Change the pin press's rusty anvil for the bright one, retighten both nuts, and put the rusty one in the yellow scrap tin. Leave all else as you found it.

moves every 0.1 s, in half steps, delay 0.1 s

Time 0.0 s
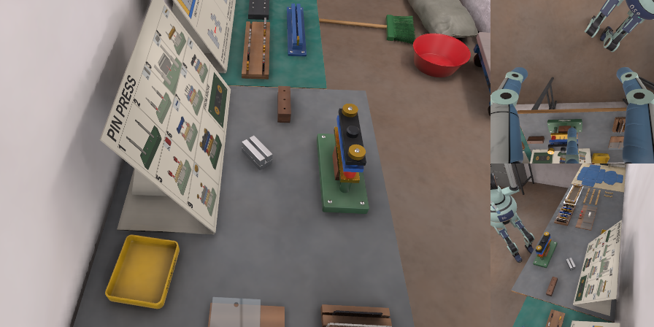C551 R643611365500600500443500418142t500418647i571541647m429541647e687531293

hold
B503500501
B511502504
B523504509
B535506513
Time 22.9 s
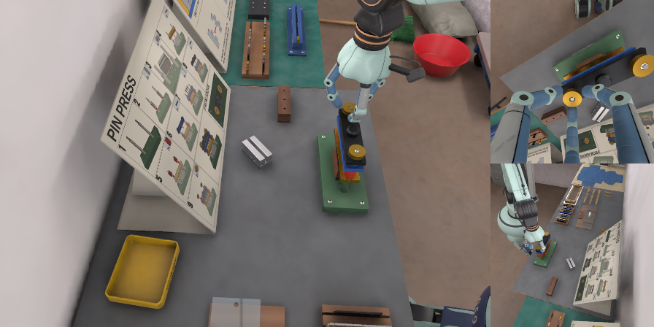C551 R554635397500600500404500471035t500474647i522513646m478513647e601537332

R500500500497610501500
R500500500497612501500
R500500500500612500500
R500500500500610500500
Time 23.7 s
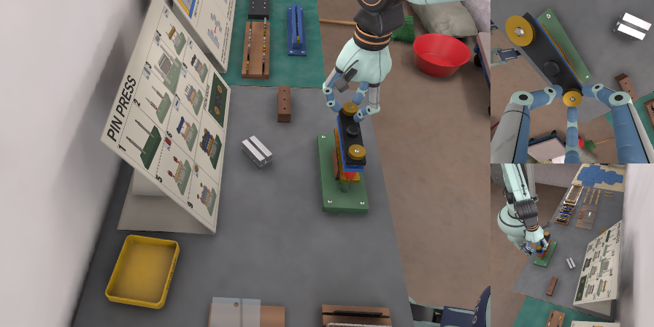C551 R554635397500600500480500598036t500474647i523513647m478513647e601537332

R500500500498610499500
R500500500500610500500
R500500500500610500500
R500500500500608500500
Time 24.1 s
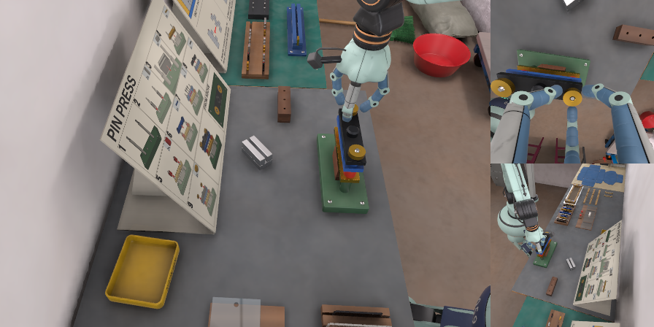C551 R554635397500600500560500580036t500474647i523513647m478513647e601537333

R500500500500608500500
R500500500500610500500
R500500500499608502500
R500500500500612500500
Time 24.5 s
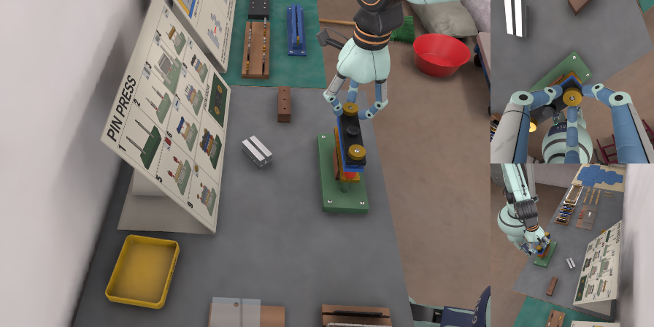C551 R554635397500600500599500511036t500474647i523513647m478513647e601537333

R500500500500610500500
R500500500500610500500
R500500500500588500500t500505500i495497500m504498500
R500500500500546500500
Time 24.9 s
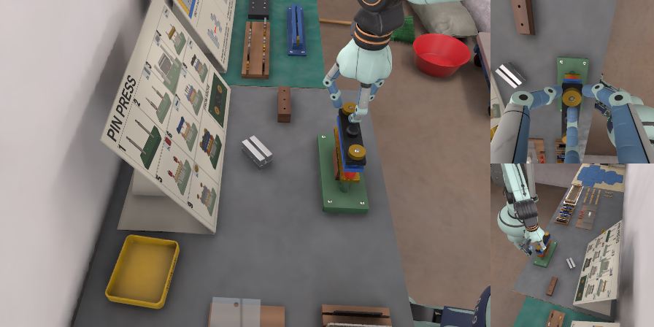C551 R554635397500600500579500438034t500475647i522513647m478513647e601537333

R500500500500514500500t500505500i495497500m504498500
Rt500505500i496498500m504497500
Rt500503499i495497498m504498499
R500500500500500500500t500508496i490494494m509495495
Rt500512494i484491491m514492492
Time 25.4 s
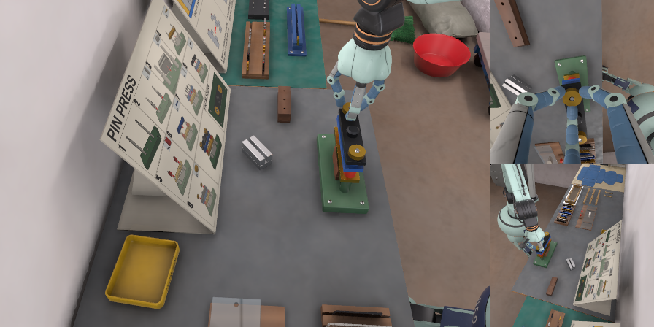C551 R554635397500600500574500433025t500479647i517510647m482511647e601537333

R500500500500476500500t500512494m514491492
R501500498500432500500t500512494m514491492
R501498498500400500500i485490491m515492492
R501498498500392500500t500513494i484489491m516492492
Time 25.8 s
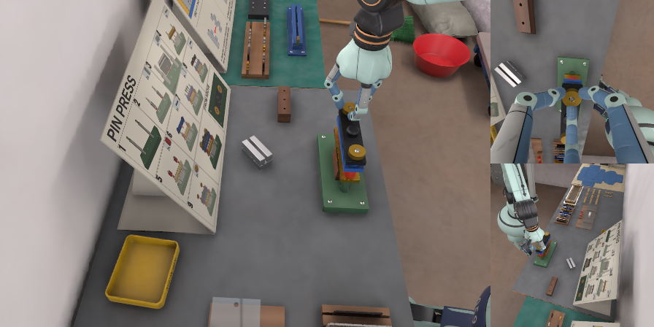C551 R554636397500600500596500471023t500480646i516510646m482509646e601537333

R498498499500390500500t500515493i482488489m518491490
R499498497502390501500t500516492i480487488m520490489
R501498498502388501500
R501498498500390500500
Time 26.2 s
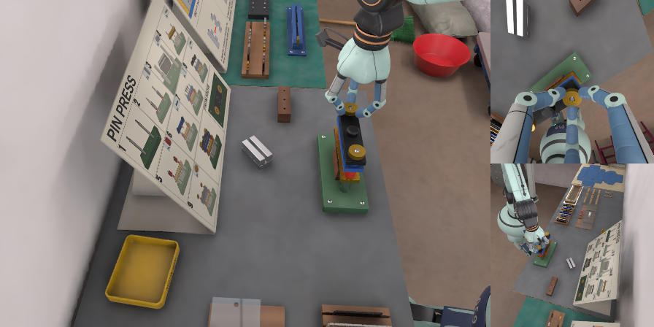C551 R554636397500600500586500552023t500480646i517510646m483510646e601537332

R501498498501390498500
R501498498501390498500
R501498498500388500500
R501498498500388500500
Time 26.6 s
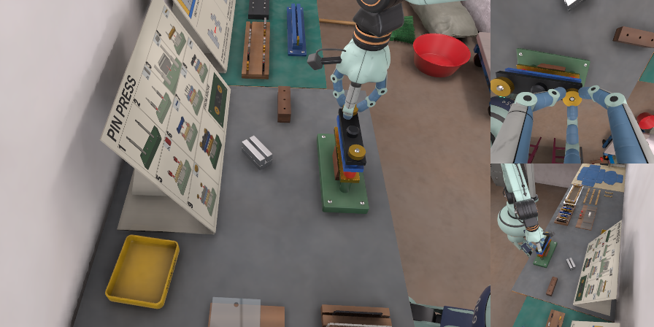C551 R554636397500600500519500598023t500480646i517510646m483510646e601537333

R501498498500392500500
R501498498500390500500
R501498498500390500500
R501498498500390500500
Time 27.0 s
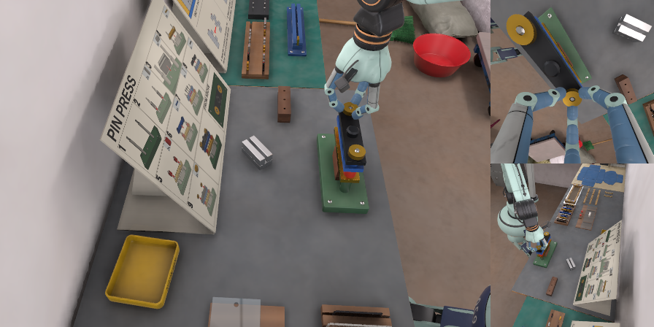C551 R554635397500600500441500580023t500481645i517510646m483510646e601537332

R501498498501388498500
R500498500501388498500
R500498500500390500500
R500498500500388500500
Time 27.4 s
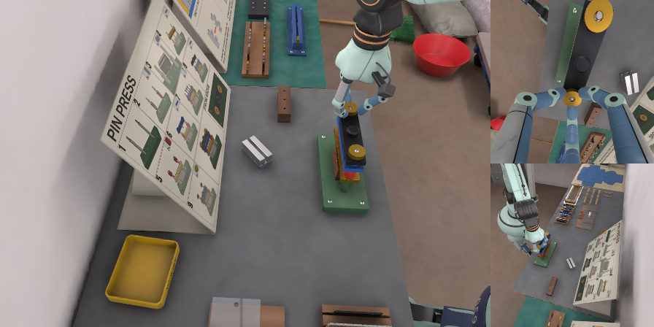C551 R554635397500600500400500510023t500480646i516510646m483510646e601537333

R501498498502390501500
R501498498502392501500
R500498500500388500500
R500498500501388498500
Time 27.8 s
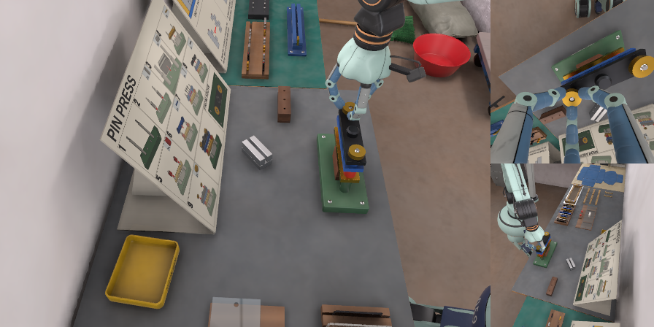C551 R554635397500600500426499432023t500480646i516510646m483510646e601537333

R500498500503390499500
R500498500502392501500t500515493i481486488
R500498500500392500500
R500498500500390500500
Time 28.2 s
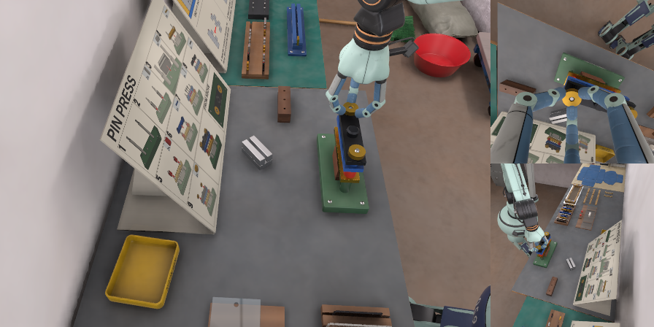C551 R554635397500600500500500400023t500480646i516510646m483510646e601537333

R500498500500412500500t500508497i490493495m511495495
R500498500502452501500t500501500i499500500m500500501
R500498500502510501500t500498500i502501500m498501500
R500500500500564500500t500496500i503502500m497502500
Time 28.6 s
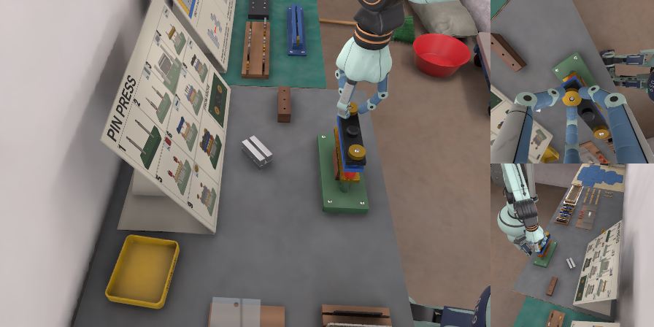C551 R554635397499600500534500406027t500478647i518511647m481511647e601537332

R500500500498596499500t500497499m497501499
R500500500498608499500
R500500500500610500500t500499500i503502500m498501500
R500500500500606500500t500499501i503501500
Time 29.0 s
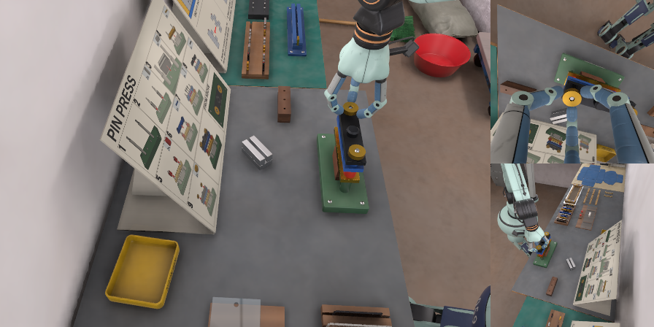C551 R554635397500600500459500409032t500475646i520512647m479512646e601537332

R500500500500608500500t500499501
R500500500499608502500t500499500
R500500500499608502500t500499500
R500500500498606499500
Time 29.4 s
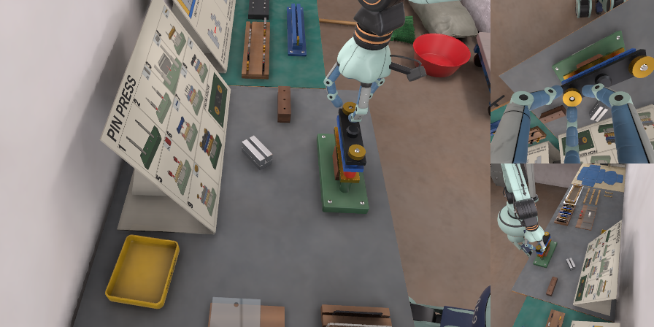C551 R554635397499600500405500468035t500474646i523513647m478512646e601537332

R500500500498606499500m499501500
R500500500500608500500
R500500500499608502500
R500500500499608502500
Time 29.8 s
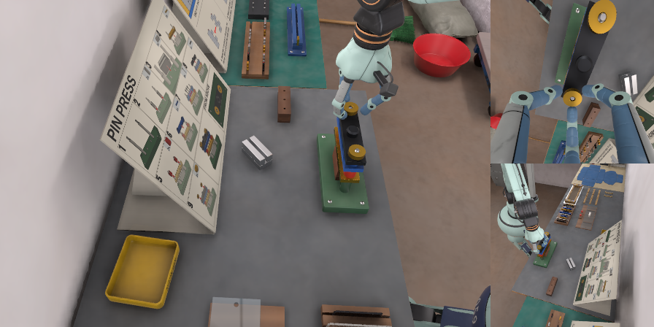C551 R554635397500600500412500547036t500474646i523513647m477513646e601537332

R500500500500608500500
R500500500498608499500
R500500500499608502500
R500500500499608502500
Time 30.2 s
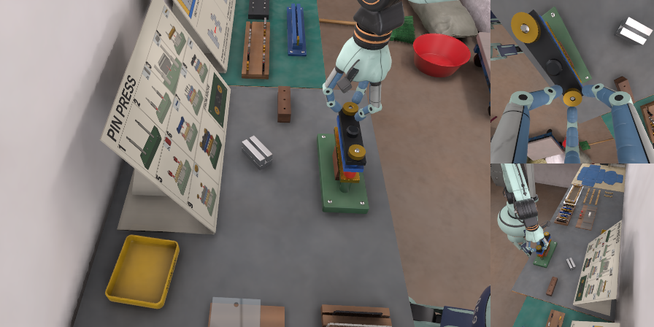C551 R554635397500600500474500596036t500474646i523513647m477513646e601537332

R501500498500608500500
R500500500500606500500
R500500500500608500500
R500500500499608502500
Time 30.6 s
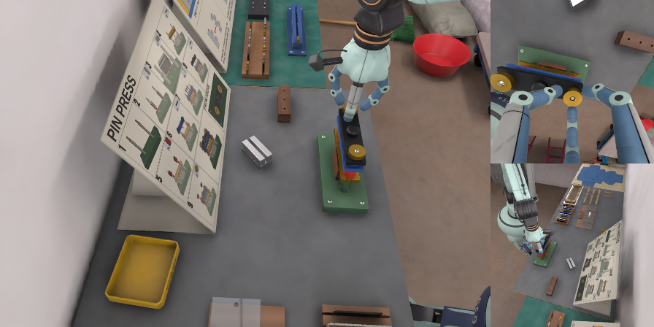C551 R554635397500600500551500586036t500474646i523513647m477513646e601537332

R500500500499610502500
R500500500498608499500
R500500500498608499500
R500500500500608500500
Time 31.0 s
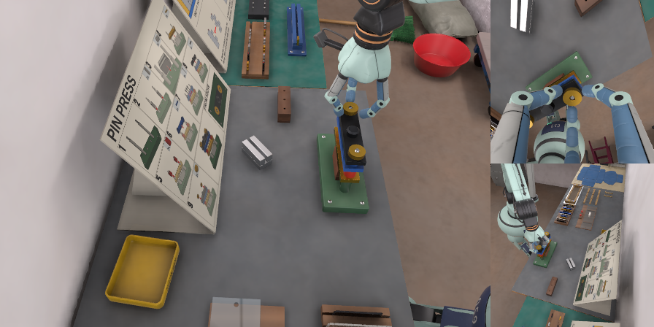C551 R554635397500600500598500521036t500474646i523513647m477513646e601537333

R500500500500608500500
R500500500500606500500
R500500500500586500500t500505500i496498500m503498500
R500500500500548500500
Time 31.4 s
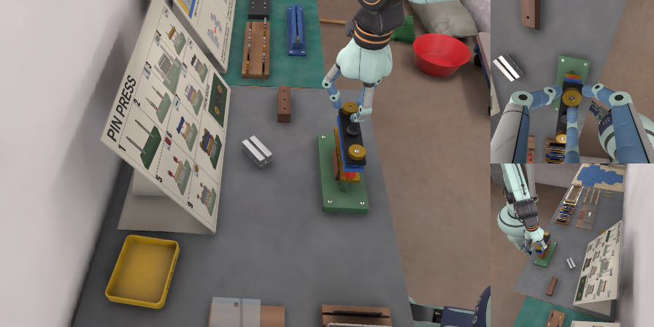C551 R554635397500600500585500448035t500475646i522513647m477513646e601537332

Rt500505500i496498500m503498500
R500500500500502500500i496497500m503498500
Rt500499500i496498500m503498500
Ri499500500m503498501
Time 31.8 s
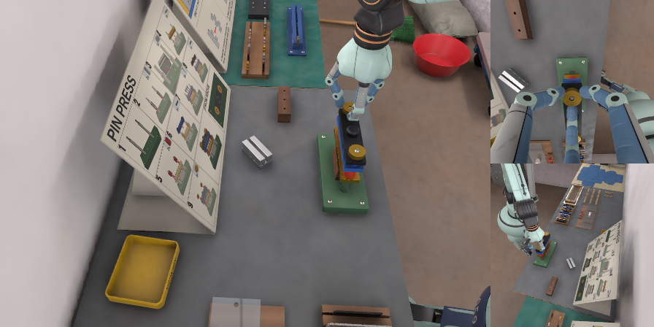C551 R554635397500600500582500443027t500477647i518510647m481510646e601537332

Rt500504499i496498498m503499499
R500500500500476500500t500511496i487493494m511494495
R500500500500432500500t500514494i483491491m515492492
R500500500500402500500i484490491
R498500499500392500500t500513494m515492492
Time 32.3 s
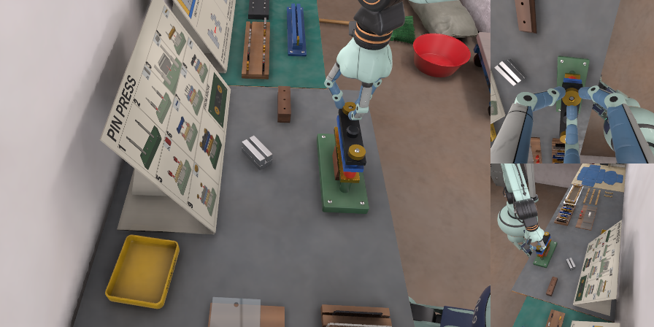C551 R554635397500600500596500473024t500480646i516510646m482509646e601537333

R499500497500394500500t500514494i483488490m517491491
R501500498502392501500t500516493i480487488m519490489
R501500498502392501500t500517492i479486487m520490488
R501500498500392500500i479487487
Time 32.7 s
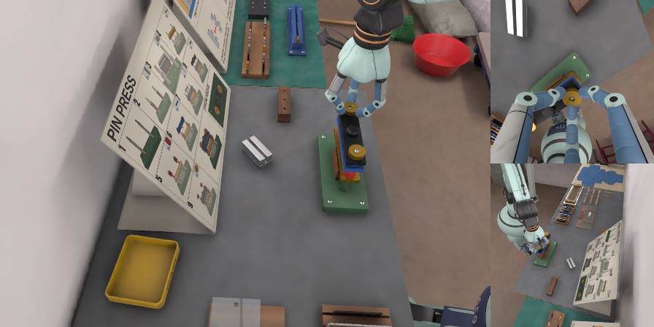C551 R554635397500600500586500551023t500480646i516510646m483509646e601537332

R501500498500394500500m519490489
R501498498500390500500
R501498498501390498500
R501500498501392498500
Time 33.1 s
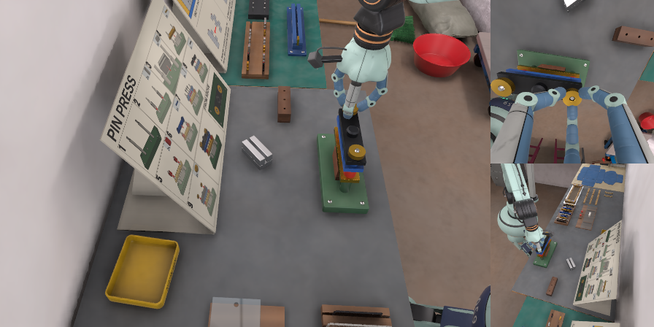C551 R554635397500600500521500598023t500480646i516510646m483510646e601537332

R501500498500392500500
R501498498500392500500
R500498500500392500500
R500500500500392500500
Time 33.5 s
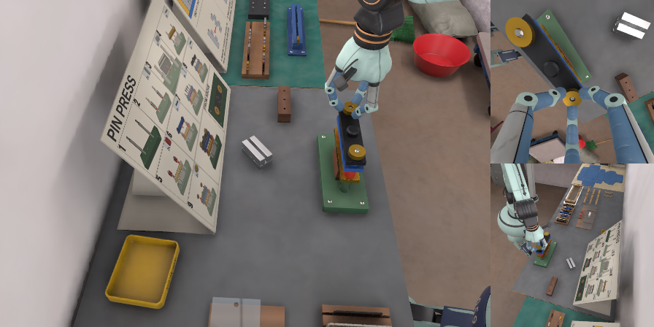C551 R554635397500600500443500582023t500481646i516511646m483510646e601537332

R500500500502394501500
R500498500503394499500
R500498500501392498500
R500500500500392500500
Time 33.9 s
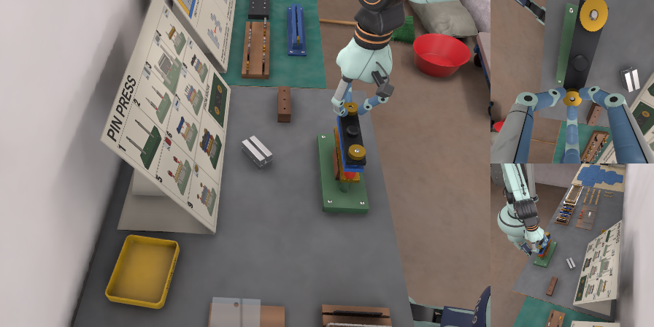C551 R554635397500600500401500516023t500481646i516511646m483510646e601537332

R500500500500392500500
R500498500502392501500i480485487m520491489
R500500500502392501500
R500500500501390498500
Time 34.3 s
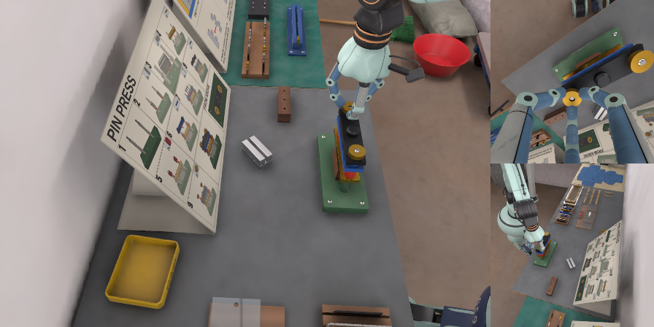C551 R554635397499600500421499439023t500481646i516510646m483510646e601537332

R501500498501392498500
R500500500500392500500
R500498500502394501500i478487487m519489489
R500498500502392501500
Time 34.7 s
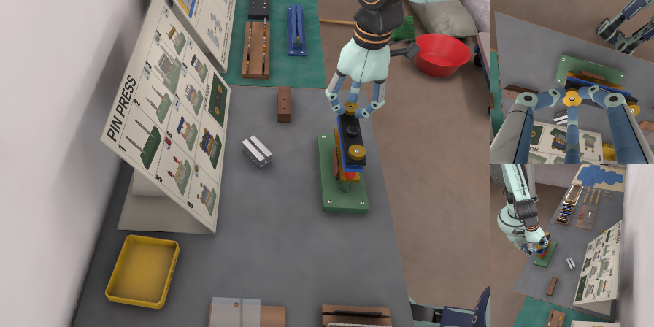C551 R554635397500600500491500400023t500481646i517510646m483511646e601537332

R501498498500416500500
R500496500500462500500
R500492500
R501484498t500513494i481489489m517492491
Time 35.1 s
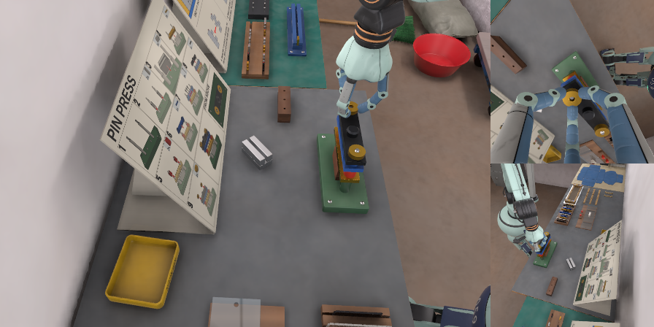C551 R554634397500600500538500408023t500481646i516510646m483510646e601537332

R500482500500500500500t500511495i484491491m513494493
R500482500
R500488500
Rm514493493
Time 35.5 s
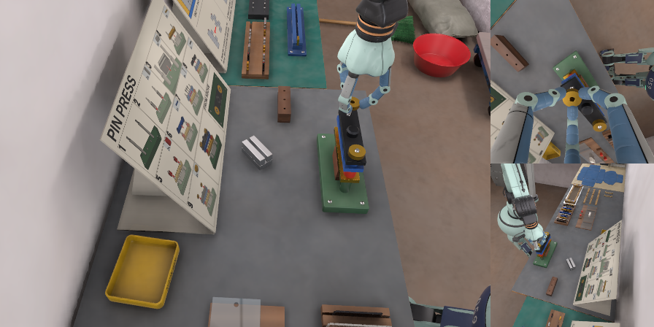C551 R554631397500600500538500408023t500480646i516511646m483511646e602536331

R500498500
hold
hold
R500482500500518500500
R498464499500542500500
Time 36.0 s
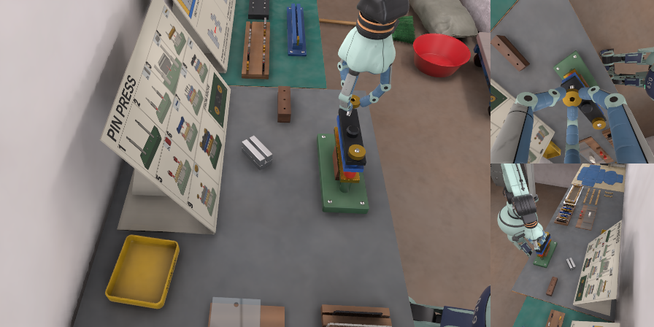C551 R554630397500600500537500407023t500480646i516511646m483511646e602536331

R491472491500568500500
R479492480498590499500t500513494i483489490m516492492
R462520461498600499500t500514493i481488488m518491491
R447542447500602500500t500516492i479487486m520490489
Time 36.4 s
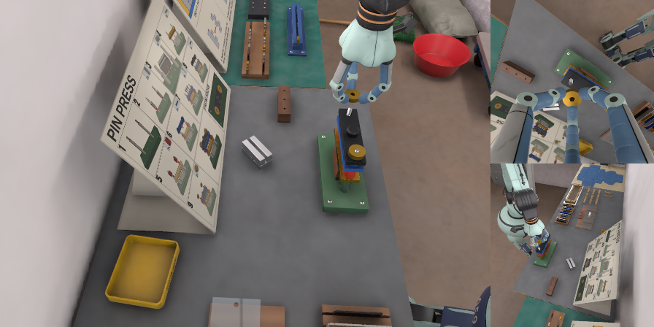C551 R551626394500600500481500402023t500481646i516511646m483511646e602536329

R436558437500600500500
R431564434499600502500i479487487
R431572434499600502500
R434578433497602501500
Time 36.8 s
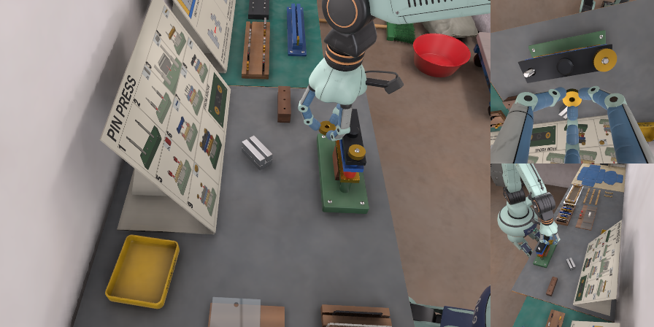C551 R537639380500600501419501442023t500481646i516510646m483511646e595538329

R444584443499600502500
R456592456499596502500
R475586475498572504500
R490576493499544502500
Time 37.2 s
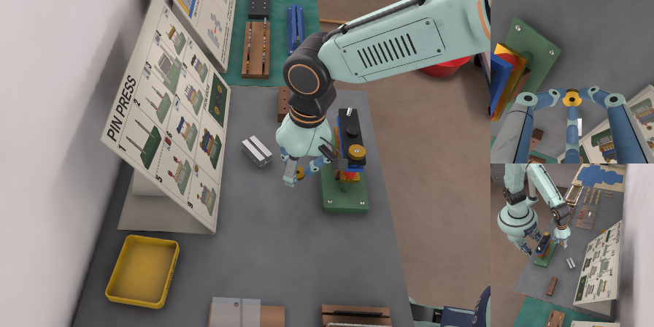C551 R526658368501600500400501509023t500481646i516510646m483511646e584545332

R500554500499522502500
R502532501
R502514501
Rt500511495i485491492m514493494
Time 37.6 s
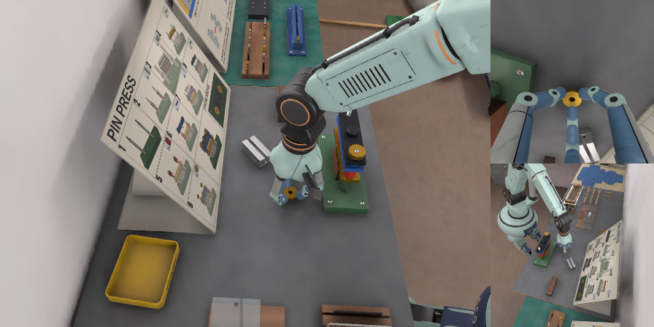C551 R525668368500600500403500524023t500481646i516510646m483511646e581548334

Ri484490491m515493493
Ri485491492m514493494
Rt500508496i488493494m511495495
Rt500503499i496497498m504498499
Rt500499500i501500500m499500500
Rt500497500i502501500m497502500
Rt500495500i504502500m496502500
Rt500492500i508504500m493504500
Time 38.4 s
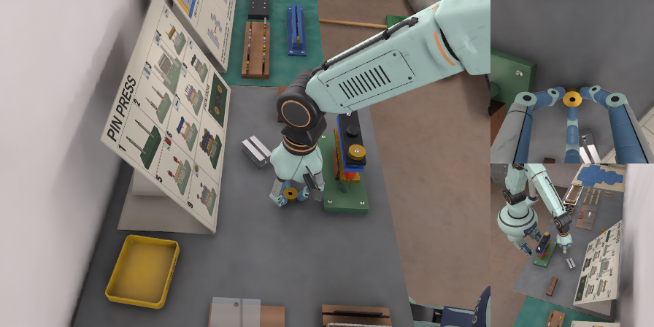C551 R525668368500600500403500524028t500478646i518512646m480512646e581548334

Ri507503500m495502500
hold
hold
hold
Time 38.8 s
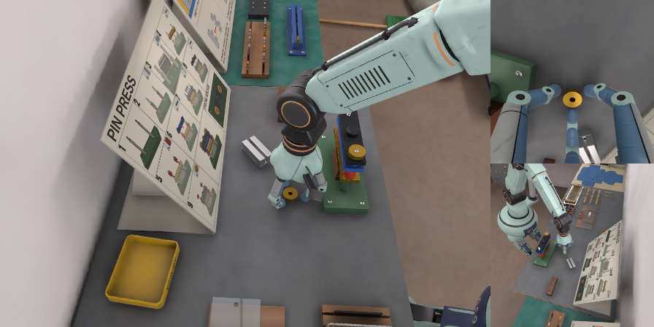C551 R525668368500600500403500523042t500471646i526515646m475514646e581548334

Ri500499500
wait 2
R500480500
R500460500500504500500
R500450500500528500500
R500448500500556500500
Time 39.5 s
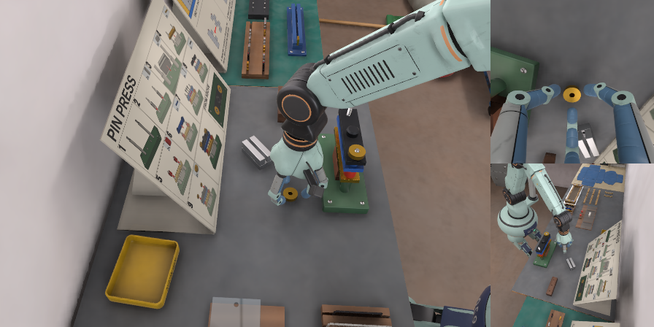C551 R525663368500600500404500528042t500471646i525514646m475514646e584545332

R500448500498578499500
R500448500498594499500
R500448500500600500500
R501448498500604500500
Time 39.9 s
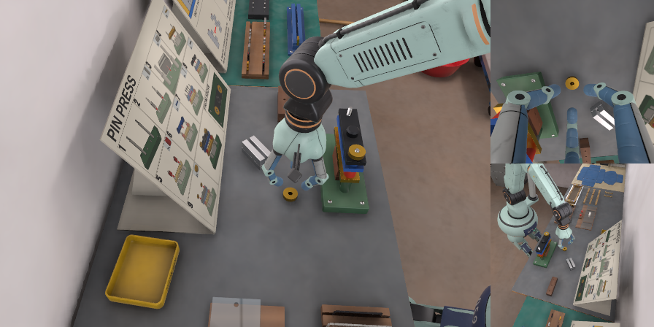C551 R525651368500600500438500579042t500471646i525514646m475514646e589541329

R503448499498604499500
R508450502498604499500
R520456501498602499500
R530460500500602500500i500501500
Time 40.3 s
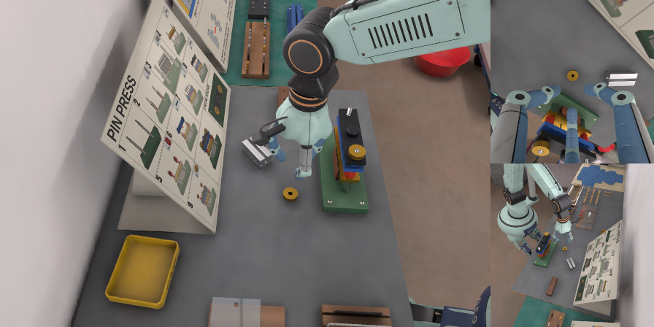C551 R526640368500600500512500599042t500471646i525514646m475514646e594538327

R538468502500602500500
R544474503500604500500
R546478502498604499500
R549480501498602499500
